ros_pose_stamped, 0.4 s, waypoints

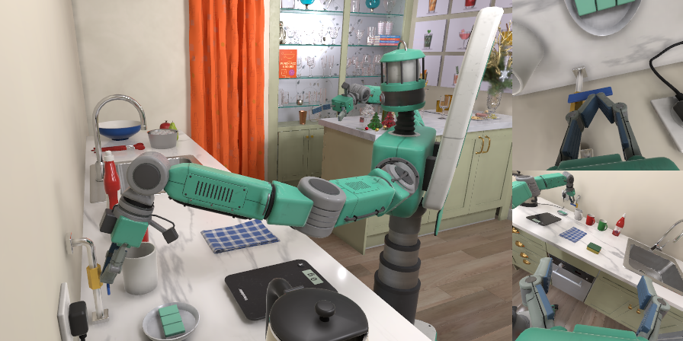R 354 -103 1200, 36 87 -34, 93 -35 8, 116. L 409 925 1028, 26 34 -90, -79 61 0, 0. Base. Camera -142 1328 1432, 47 -83 -30, -87 -49 0
right_pose: {position: {x: 0.3541, y: -0.1028, z: 1.2000}, orientation: {x: -0.658, y: -0.485, z: -0.492, w: 0.300}}
right_gripper: {position: 0.1160}
left_pose: {position: {x: 0.4087, y: 0.9249, z: 1.0278}, orientation: {x: -0.431, y: 0.875, z: 0.096, w: 0.199}}
left_gripper: {position: 0.0000}
base: {forward: 0.0000, left: 0.0000, turn_left: 0.000}

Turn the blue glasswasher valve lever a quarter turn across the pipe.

right_pose: {position: {x: 0.3556, y: -0.1016, z: 1.1995}, orientation: {x: -0.658, y: -0.485, z: -0.492, w: 0.300}}
left_pose: {position: {x: 0.4051, y: 0.9214, z: 1.0274}, orientation: {x: -0.435, y: 0.874, z: 0.096, w: 0.192}}
left_gripper: {position: 0.0400}
base: {forward: 0.0000, left: -0.0001, turn_left: 0.000}
